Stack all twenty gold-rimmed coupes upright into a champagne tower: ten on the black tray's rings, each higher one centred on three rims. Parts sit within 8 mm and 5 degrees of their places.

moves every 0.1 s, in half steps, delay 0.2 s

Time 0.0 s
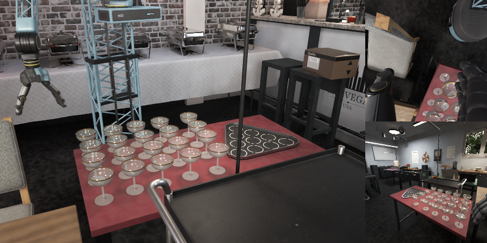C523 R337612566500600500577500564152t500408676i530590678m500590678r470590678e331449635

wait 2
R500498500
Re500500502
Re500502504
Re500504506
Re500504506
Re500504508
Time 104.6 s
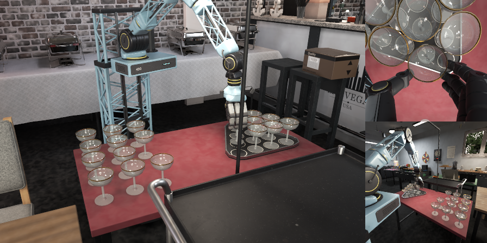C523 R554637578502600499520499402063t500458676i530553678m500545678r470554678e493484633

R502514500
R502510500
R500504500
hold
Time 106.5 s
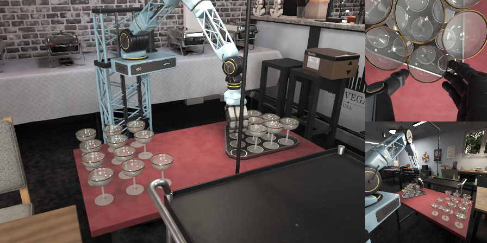C523 R555640579503600499521498402085t500445676i530560678m500554678r470554678e494486632

R439460485500490502500
R413474479502486502500
R395488474502484502500
R387492472500482500500
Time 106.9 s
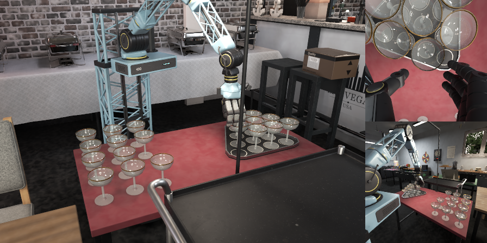C523 R549632577503600498524498403085t500445676i530560678m500554678r470554678e487480632

R385494474500482500500
R385494472500482502500
R385496472502484502500
R385496472502484502500
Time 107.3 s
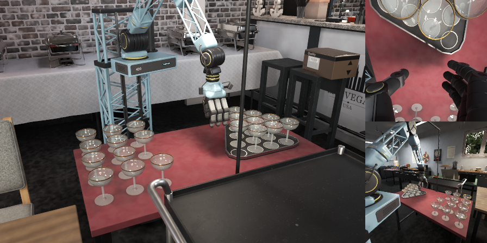C523 R527630572503600499536498407085t500445676i530560678m500554678r470554678e473474629

R383496472500482502500
R383496472500482502500
R385494472500484502500
R385494472502484502500
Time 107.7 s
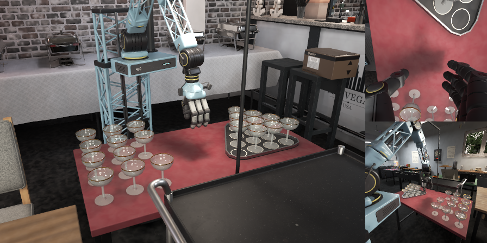C523 R504629566502600499547498412085t500445676i530560678m500554678r470554678e459470625

R385496472502482502500
R385496474500482502500
R391496474500484502500
R399496476500484502500e430498490
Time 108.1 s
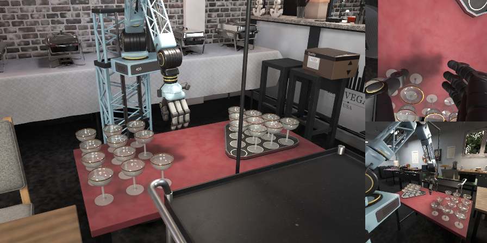C523 R480628560501600500558499418085t500445676i530560678m500554678r470554678e444468622

R417502479500482502500e439504489
R431506482500482502500e453506489
R455508487500482500500e470508490
R470510492500484500500e480508491
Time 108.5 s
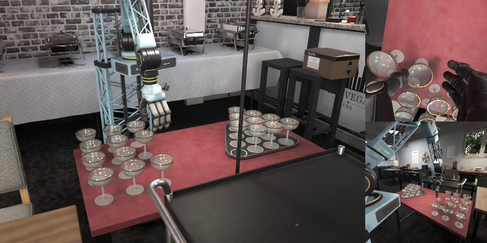C523 R460628555500600500567499426085t500445676i530560678m500554678r470554678e430467621

R484512497500486502500e490508491
R494510500500490502500e496508492
R498506500500494502500
R498502500500498500500
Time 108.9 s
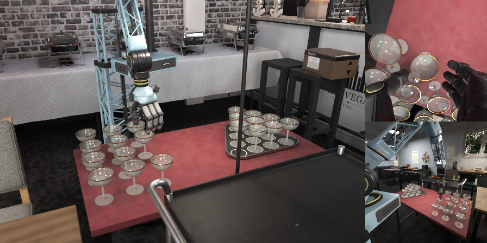C523 R453630554500600500576500435085t500445676i530560678m500554678r470554678e425469619

R500500500
hold
hold
Rt500493500i500495500m500506500
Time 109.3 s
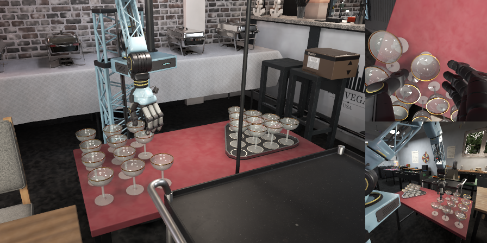C523 R452631554500600500577500437085t500445676i530560678m500554678r470554678e424469618

hold
Rt500493500m500506500
Ri500498500m500505500
hold
hold
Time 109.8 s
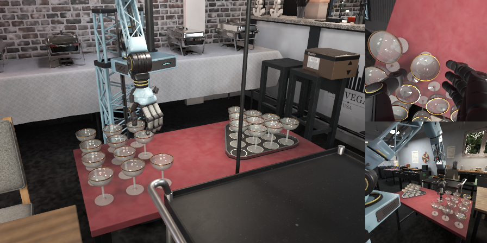C523 R452631553500600500577500437096t500439676i530556678m500559678r470554678e425469618

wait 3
R500514500
R498528502
R498542502
R498544502
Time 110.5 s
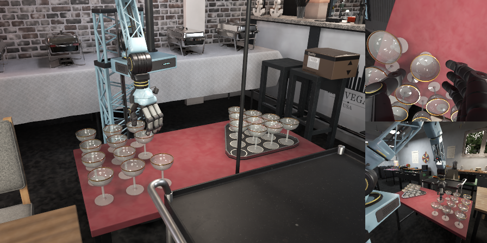C523 R452632554500600500577500437101t500438676i530555678m500563678r470554678e425470618

R500538500
R500526500
hold
hold
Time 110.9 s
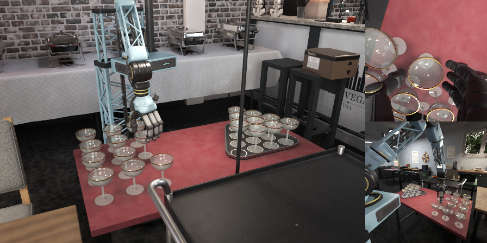C523 R452640554500600500577500437101t500438676i530555678m500563678r470554678e426474613

hold
R500500500
hold
Rt500509500i500494500m500494500r500494500
hold
Rt500509500i500494500m500494500
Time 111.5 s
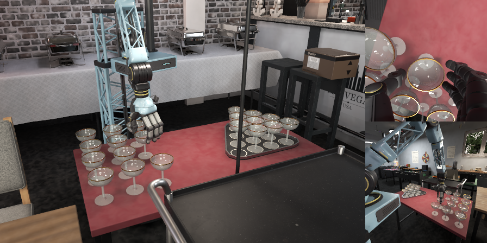C523 R452641554500600500577500437101t500438676i530555678m500563678r470554678e426475612

Rt500509500i500494500m500494500r500495500
Rt500508500i500495500m500494500r500496500
Rt500509500i500495500m500494500r500496500
Rt500509499i500495500m500494500r500496500
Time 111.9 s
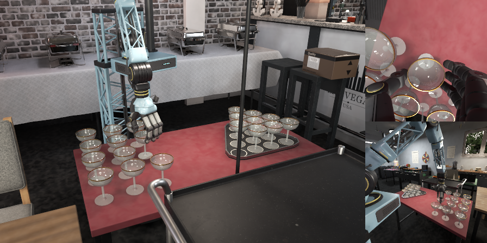C523 R452641554500600500577500437086t500446676i530549678m500556678r470548678e426475612

Rt500509499i500495500
Rt500509499i500495500
Rt500509499
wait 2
R500488500
R504474500
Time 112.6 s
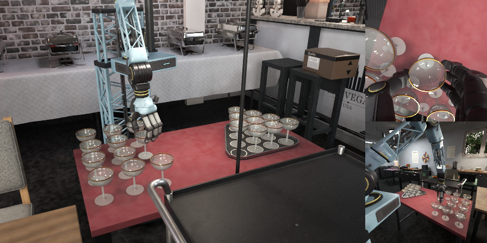C523 R452641554500600500577500437080t500451676i530544679m500554678r470546678e426475612

R516458501
R534452502500502500500
R564460499500504500500
R590476501500506500500
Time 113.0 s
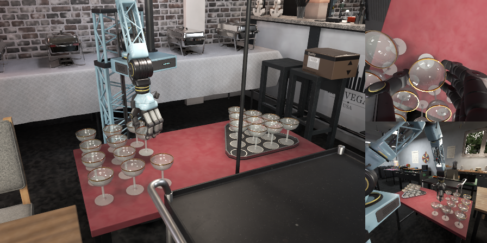C523 R454636554500600500577500437080t500451676i530544679m500554678r470546678e426473615

R612490500502506500500
R618494500500508500500
R620496501500508500500
R620498503500506500500
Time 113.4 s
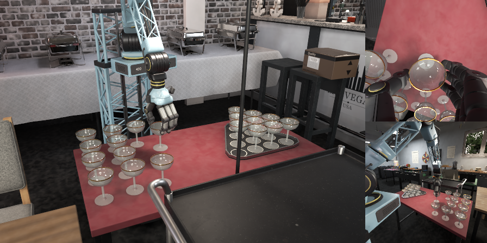C523 R473631554500600500575500434080t500451676i530544679m500554678r470546678e436471617

R620498501500506500500
R620498503498506498500
R620498503498508498500
R620496503
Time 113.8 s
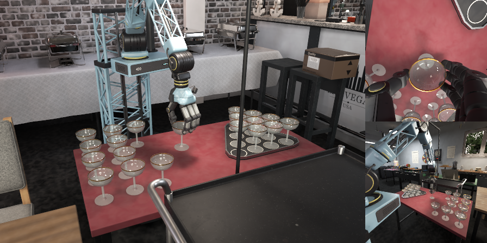C523 R497631554499600501571501430080t500451676i530544679m500554678r470546678e450475617

R620498501500506500500
R620498500500508500500e564536499
R620498501500508498500
R618496500498506498500
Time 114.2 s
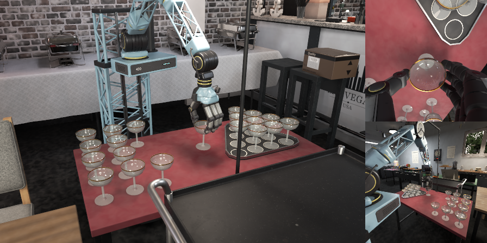C523 R522630554499600500568501426080t500451676i530544679m500554678r470546678e465480617

R612498500498506500500
R606500502498506500500
R590506501500506498500
R570510502
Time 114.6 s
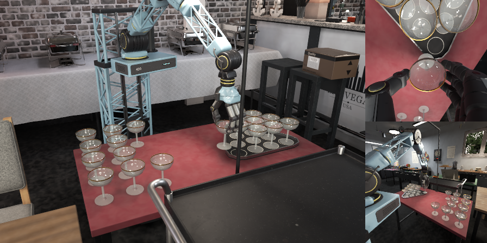C523 R545630555499600500564501423080t500451676i530544679m500554678r470546678e478488618

R544516500
R526518501
R510516499498500500500
R502510498
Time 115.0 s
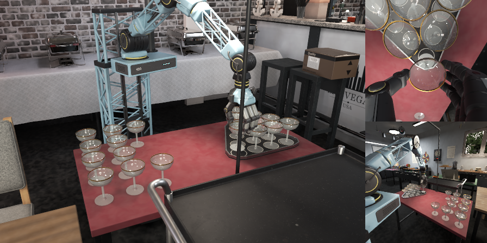C523 R558633555500600501562501422080t500451676i530544679m500554678r470546678e487496618

R500504500
hold
hold
R500502504498500498500
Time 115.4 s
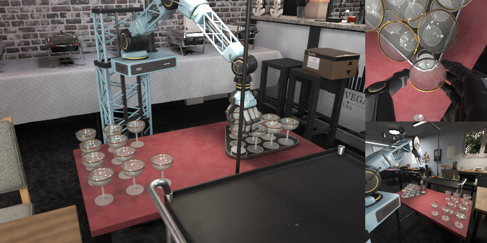C523 R559635555500600500562500422080t500451676i530544679m500554678r470546678e489498617

R500506506
R499512510498500496500
R501516510
R502520508498500498500
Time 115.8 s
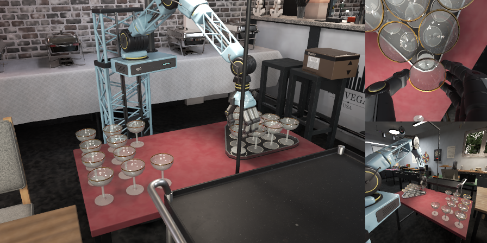C523 R559636556501600499562499422080t500451676i530544679m500554678r470546678e488498618

R502520506
R502516502
R500510502
hold
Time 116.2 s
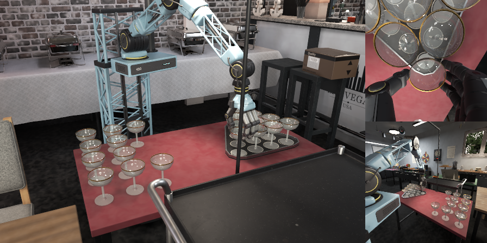C523 R559640557502600498562497422080t500451676i530544679m500554678r470546678e489498618

hold
hold
R498504500t500492500i500506500m500506500r500506500
hold
Rt500492500m500506500r500506500
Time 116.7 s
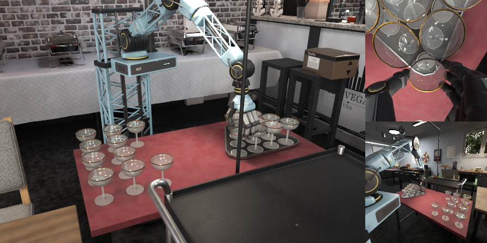C523 R559640557502600498562497422080t500451676i530544679m500554678r470546678e489499618

R500502500t500492500i500506500m500506500r500506500
Rt500492500i500505500m500504500r500504500
Rm500502500r500502500
hold
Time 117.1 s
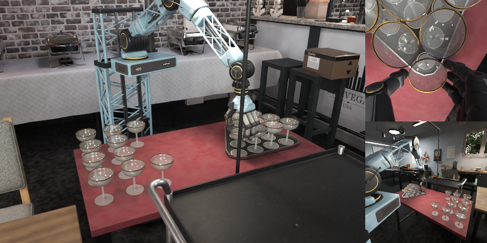C523 R559641557502600498562497422096t500442676i530551679m500562679r470553678e489499618

hold
hold
R500488500
R498474498
R488458493
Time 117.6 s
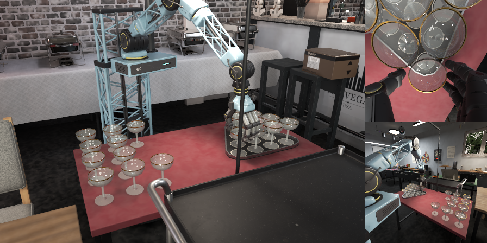C523 R559641557502600498562497422102t500437676i530554679m500563679r470554678e489499617

R475452483500498500500
R452460465500496502500
R431474450500494502500
R415488439502494500500
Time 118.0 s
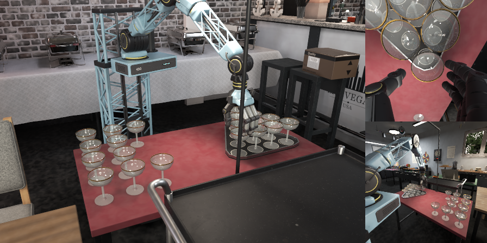C523 R556633555502600498563497422102t500437676i530554679m500563679r470554678e487495619

R407492435502494500500
R406494433e438500463
R407494435500494502500
R405496433500494502500
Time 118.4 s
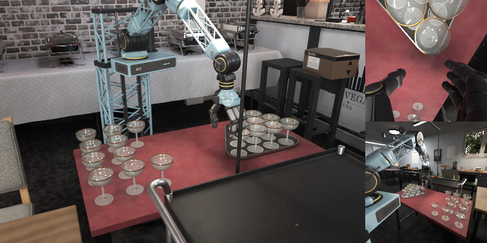C523 R539630543502600499566498425102t500437676i530554679m500563679r470554678e476492614

R404496433500494500500
R404496433500494500500
R404494433500494500500
R408496433502494502500
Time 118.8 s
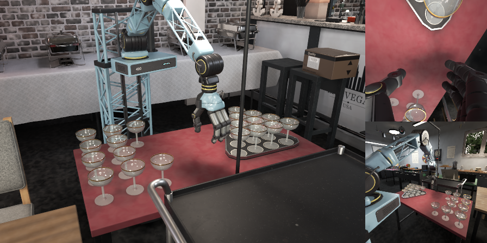C523 R520629529502600499569498428102t500437676i530554679m500563679r470554678e464493607

R407496433500494502500
R406496433500494502500
R405494435500494500500
R411496437500494500500
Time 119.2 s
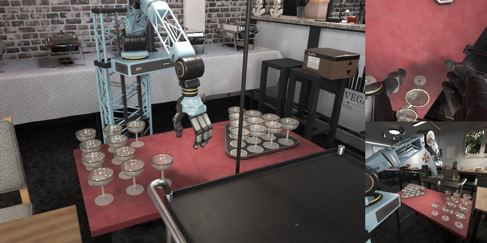C523 R501628515501600499573499431102t500437676i530554679m500563679r470554678e454496601

R419498442500494500500
R432502452500494502500
R446506461500494502500
R463508474500494502500e477522487
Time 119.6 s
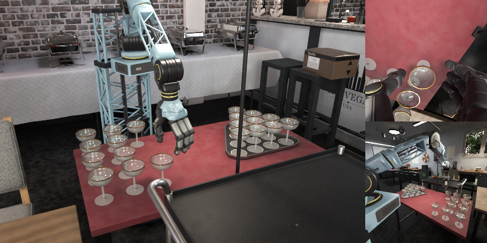C523 R483628503501600500575499434102t500437676i530554679m500563679r470554678e444501596

R475512485
R488510491500496500500
R496510498500496500500
R498506500
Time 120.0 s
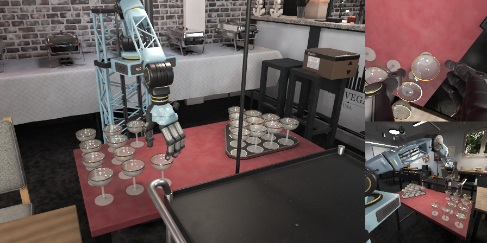C523 R476630498500600500578500437102t500437676i530554679m500563679r470554678e439506593

R498502500
hold
hold
hold
R502514500
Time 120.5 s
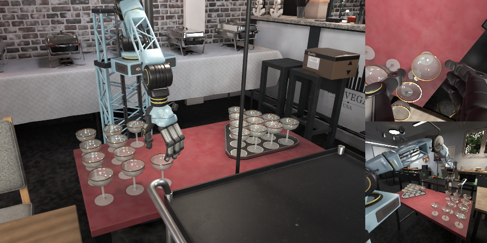C523 R476631498500600500579500438102t500437676i530554679m500563679r470554678e438507592

R502528500
R502542500
R502542498
R502536500
R500526500
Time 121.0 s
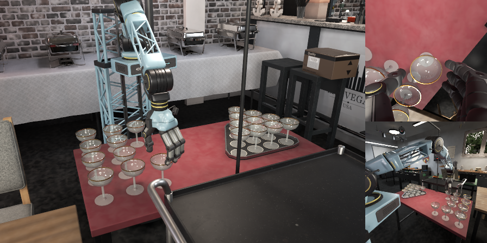C523 R476636497500600500579500438102t500437676i530554679m500563679r470554678e439510591

R500510500498498500500
hold
hold
R500500500
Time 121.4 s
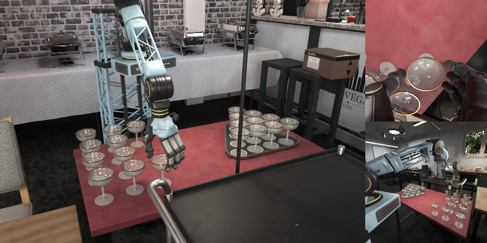C523 R476641497500600500579500439102t500437676i530554679m500563679r470554678e439513590

hold
Rt500509500i500494500m500494500r500494500
hold
Rt500509500i500494500m500494500r500494500
Rt500509500i500494500m500494500r500495500
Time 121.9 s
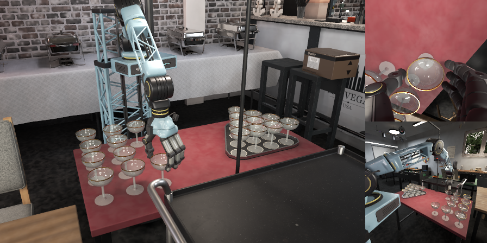C523 R476641497500600500579500439096t500441676i530551679m500560679r470552678e439513590

Rt500509500i500494500m500494500r500495500
Rt500509500i500494500m500494500r500495500
Rt500509499i500494499m500494500r500496500
Rr500496500
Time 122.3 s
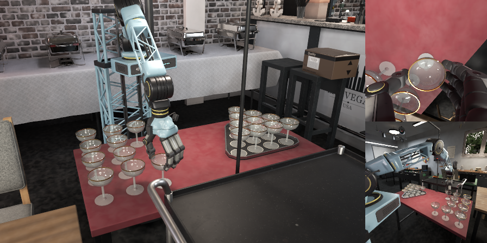C523 R476641497500600500579500439084t500448676i530545679m500555679r470546678e439513590

Rt500509499r500495500
Rr500496500
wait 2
R500488500
R500470502
R504440504
R512416509
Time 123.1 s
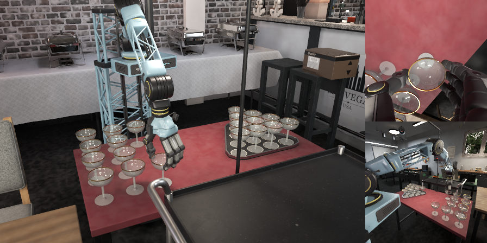C523 R476640497500600500579500439082t500449676i530545678m500555679r470544678e439512590

R533406520500498500500
R554410535502496500500
R575426548502494500500
R587444559
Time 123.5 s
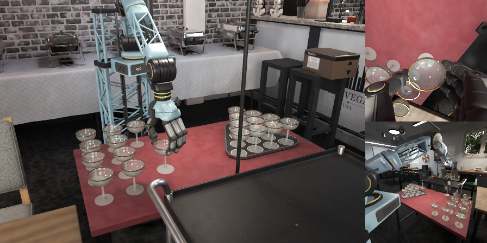C523 R480624500500600499580499440082t500449676i530545678m500555679r470544678e440503595

R593460561500496502500
R597468563500494502500
R599478565502494500500
R601484566502496500500e541482524
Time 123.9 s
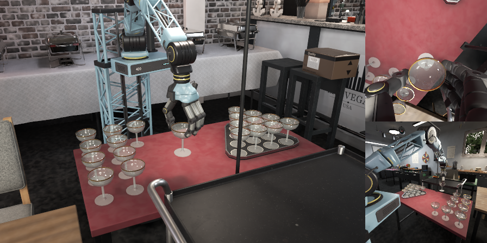C523 R498613512500600499582500442082t500449676i530545678m500555679r470544678e447492602

R601488566502496500500
R601490566500494500500
R600490568500494498500
R600490568500494498500
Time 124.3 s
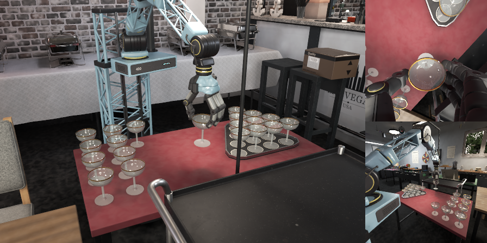C523 R518610525499600500584501445082t500449676i530545678m500555679r470544678e456488607

R601488566
R601490566502496500500
R601490566500496500500
R599492565500494500500
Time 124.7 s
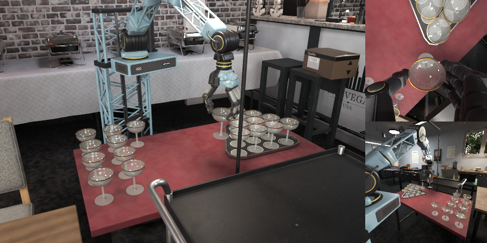C523 R539608539500600500585500448082t500449676i530545678m500555679r470544678e467486613

R598490567500494500500
R600492568500494500500
R601490566
R601490566500496498500e551518523
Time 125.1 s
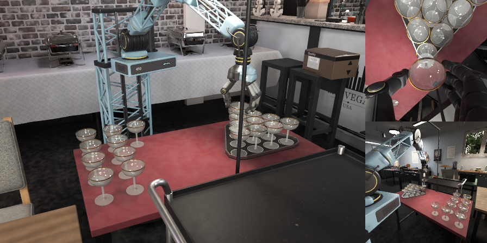C523 R559607552499600500587501451082t500449676i530545678m500555679r470544678e478487619

R599490565500494498500e551520523
R599492565e555524525
R601490566500494500500e559526527
R600490568e559530529
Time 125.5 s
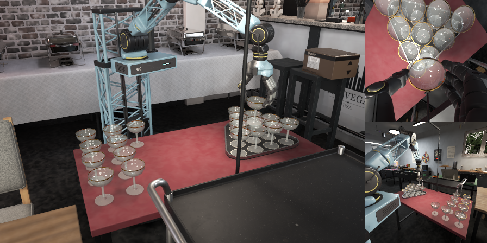C523 R579605565500600500589500454082t500449676i530545678m500555679r470544678e489490624

R595492563500494498500
R589494559
R576500548500496500500
R560506539
